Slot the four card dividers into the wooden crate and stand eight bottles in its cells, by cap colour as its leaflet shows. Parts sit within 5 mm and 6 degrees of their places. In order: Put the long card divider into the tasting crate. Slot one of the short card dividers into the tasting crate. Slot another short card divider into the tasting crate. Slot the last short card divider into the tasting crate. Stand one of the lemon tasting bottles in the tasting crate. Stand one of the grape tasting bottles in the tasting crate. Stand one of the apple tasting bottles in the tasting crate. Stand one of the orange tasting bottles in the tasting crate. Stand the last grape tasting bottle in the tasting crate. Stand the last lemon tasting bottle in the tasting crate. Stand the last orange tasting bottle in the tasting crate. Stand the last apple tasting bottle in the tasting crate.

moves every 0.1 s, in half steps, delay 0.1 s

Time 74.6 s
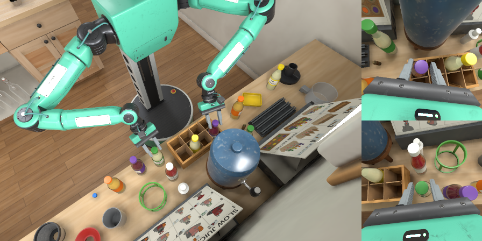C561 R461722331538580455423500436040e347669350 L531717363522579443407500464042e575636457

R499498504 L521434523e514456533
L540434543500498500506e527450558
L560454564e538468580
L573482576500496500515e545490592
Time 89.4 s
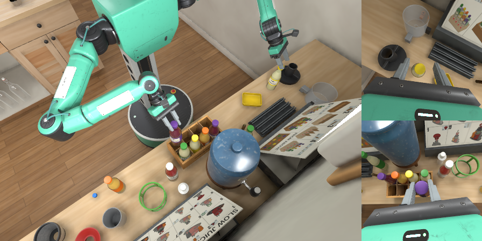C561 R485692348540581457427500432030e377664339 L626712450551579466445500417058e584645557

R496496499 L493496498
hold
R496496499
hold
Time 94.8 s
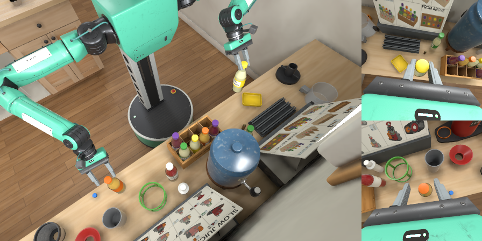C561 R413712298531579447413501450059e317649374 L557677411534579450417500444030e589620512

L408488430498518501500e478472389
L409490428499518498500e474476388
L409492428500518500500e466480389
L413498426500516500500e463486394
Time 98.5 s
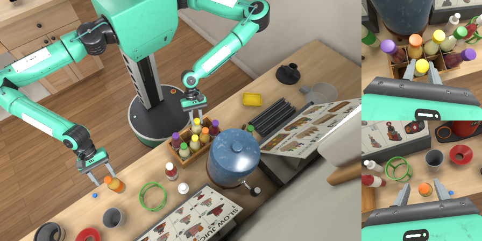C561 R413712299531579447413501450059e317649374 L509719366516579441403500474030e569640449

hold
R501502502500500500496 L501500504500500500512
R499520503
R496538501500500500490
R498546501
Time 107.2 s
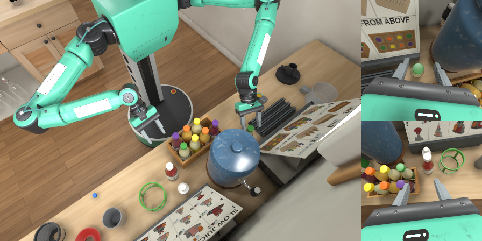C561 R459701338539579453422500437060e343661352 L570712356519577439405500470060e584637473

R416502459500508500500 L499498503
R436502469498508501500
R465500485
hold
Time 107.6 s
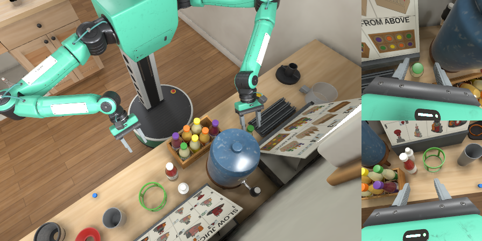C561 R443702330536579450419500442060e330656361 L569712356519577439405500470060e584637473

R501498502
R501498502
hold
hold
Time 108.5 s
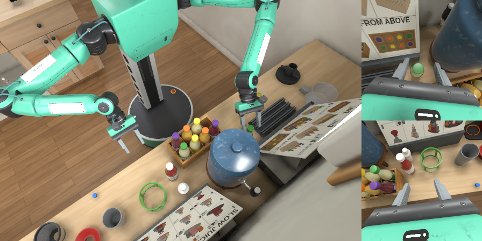C561 R443702330536579450419500442060e330656361 L570712356519577439405500470060e584637473

hold
L505516507500500500494
L507536508500500500485
L507546508
L503538503e499524492
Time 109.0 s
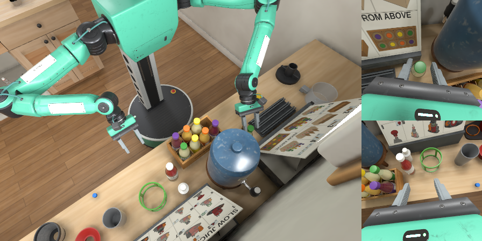C561 R443702330536579450419500442060e330656361 L571718357520577439405500470045e584641473

L499524503e497512491
L499506503
hold
R501496502 L501496504500498500460
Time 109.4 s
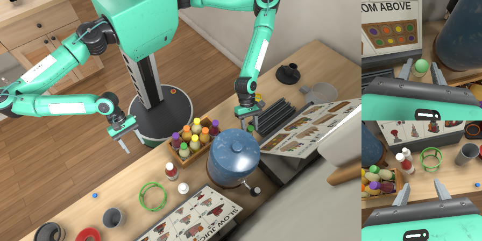C561 R443702330536579450419500442060e330656361 L571721357520577439405500470045e584642472

L501498504500500500460
L501498502500500500467
hold
L499496503
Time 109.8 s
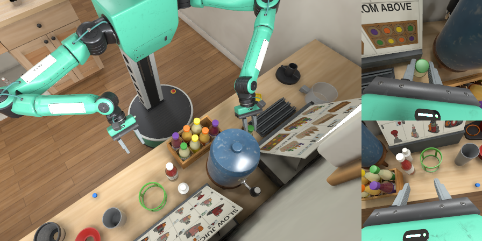C561 R443702329536579450419500442060e330656361 L571721357520577439405500469030e584642472

L499478503
L501454502
L503418501497500499500e500456511
L500394506e500444517
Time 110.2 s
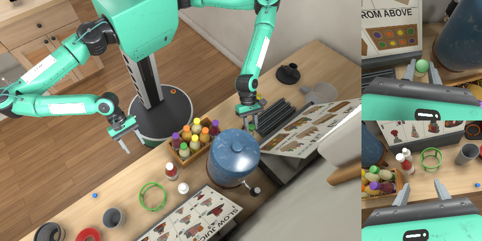C561 R443702329536579450419500442060e330656361 L571713357520577439405500469030e584637474

L495382517e500440525
L490388531e502442537
L480406558e508450552
L468424579e510456564
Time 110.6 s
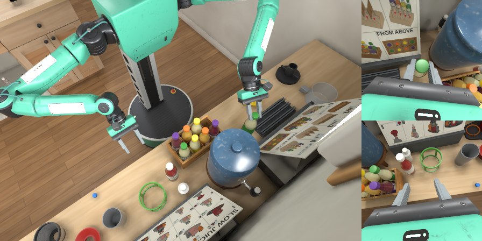C561 R443702329536579450419500442060e330656361 L569691363520577439405500469030e585625482

L451446591500498500500
L436466590
L418488575e502488525
L403504557e495492493
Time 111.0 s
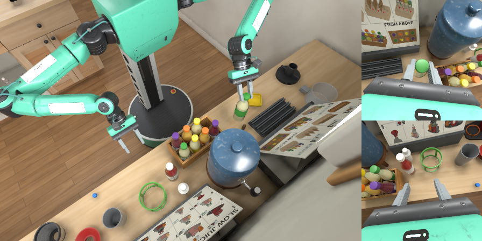C561 R443702330536579450419500442060e330656361 L556684380521577439405501468030e587620493

L391516527501500502500e486494454
L387522503e478500425
L394522482e468500407
L406518473e461502406
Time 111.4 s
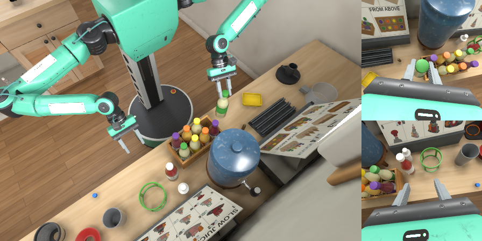C561 R443702329536579450419500442060e330656360 L534689382521577440405500468030e582619480

L424514471500498500500e462504416
L443510475e469506435
L468502486e481504462
Le494502487
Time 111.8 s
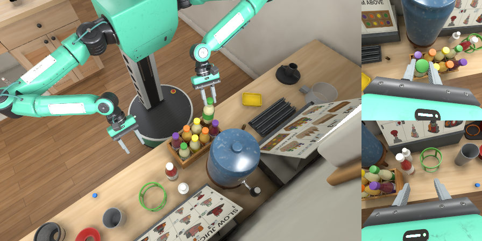C561 R443702329536579450419500442060e330656360 L522692376521577440406501467030e576619466

L499496504
hold
hold
hold
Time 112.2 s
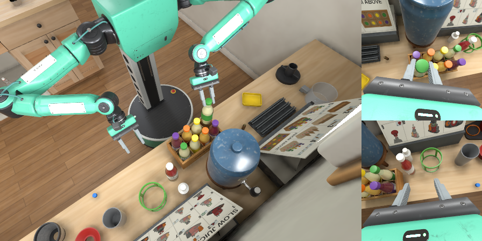C561 R443702330536579450419500442060e330656360 L522692376521577440406501467030e576619466

L501504504
L501514504498500501500
L501526504
L499532503
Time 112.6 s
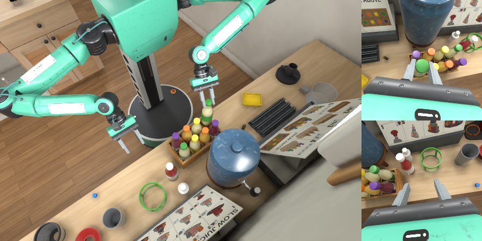C561 R443702329536579450419500442060e330656360 L522695376521577440405500467030e577622465

L499548504e499530484
L499562504e500538483
L499570504e502548482
L499568504e503548484
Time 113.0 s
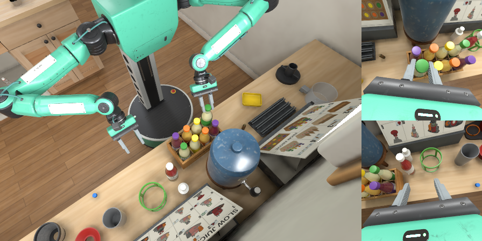C561 R443702329536579450419500442060e330656360 L522708375521577440406500467030e577630462

L498554505e499538485
L498538507e502528493
L499524504e501520496
L501518504e501514497
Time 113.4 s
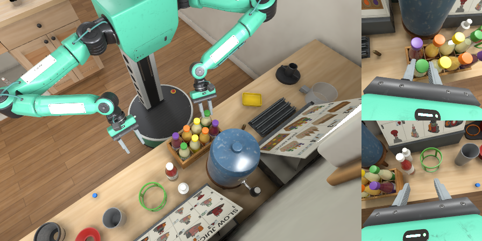C561 R443702329536579450419500442060e330656360 L522717376521577440406500467030e577637460

Le502508499
L499500504
hold
hold
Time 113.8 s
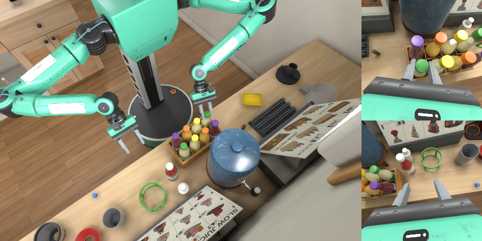C561 R443702330536579450419500442060e330656360 L522719376521577439406500467030e577638460

L499500503501502502512
hold
L501500504500500500500
hold
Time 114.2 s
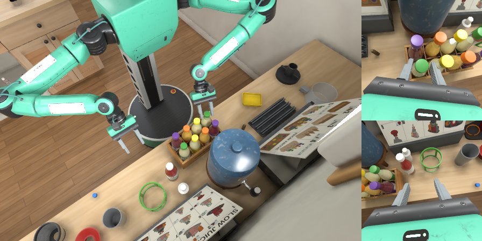C561 R443702329536579450419500442060e330656360 L522719376521577439405500468042e577638460

L499496503
L499478503
L498456507e501466508
L496436525500500500503e502452518
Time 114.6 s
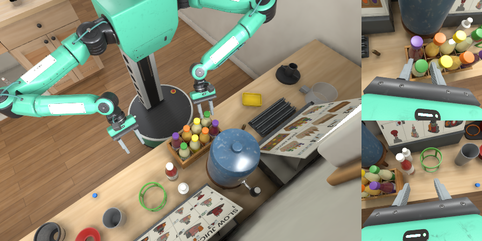C561 R443702329536579450419500442060e330656360 L522715376521577440405500468042e577635461

L487428543500500500528e505448526
L480434564e509454533
L478446576e509462533
L478464571
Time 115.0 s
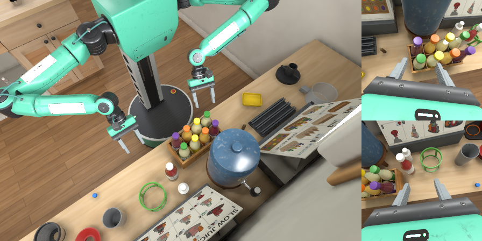C561 R443702330536579450419500442060e330656360 L518702388520577439405500468070e579625467

L483478555
L490490531
hold
hold
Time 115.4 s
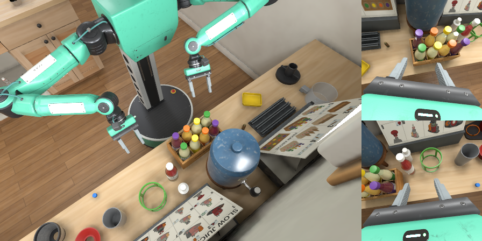C561 R443702329536579450419500442060e330656360 L515699395521577439405500468070e579624469

hold
hold
hold
hold
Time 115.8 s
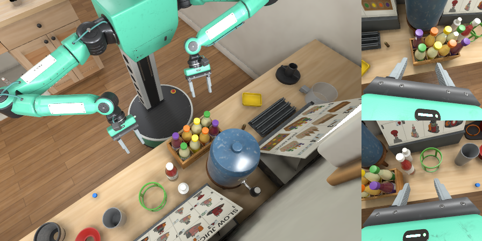C561 R443702330536579450419500442060e330656360 L515699395521577440405500468070e579624469

hold
hold
hold
hold
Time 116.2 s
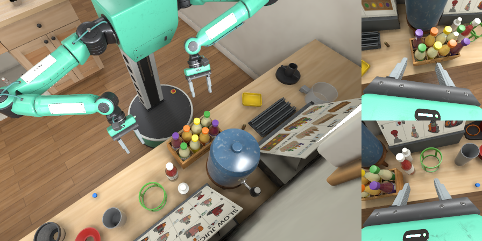C561 R443702329536579450419500442060e330656360 L515699394521577440405500468070e579624469

done
